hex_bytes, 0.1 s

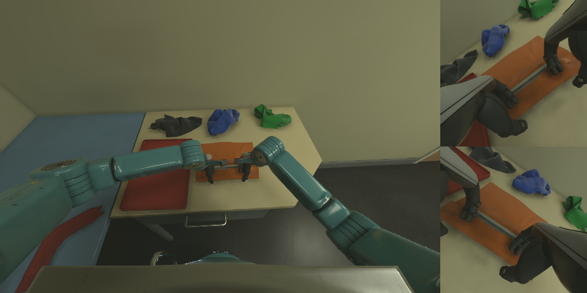R 94 591 323, -15 94 -32, -4 31 95, 35, tips 15 22 124, 21 72 125, 4 72 125. L -35 586 311, 19 94 -29, 5 -31 -95, 35, tips 15 -21 124, 21 -71 125, 4 -72 126. Base. Head 0 52. Camera 1428, 0 78 62, 100 0 0

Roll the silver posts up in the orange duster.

80281F7F8800800800A1C8008008008008008008007FD80C8007EA800800800800A0E800800800800800800800800800800800800800800
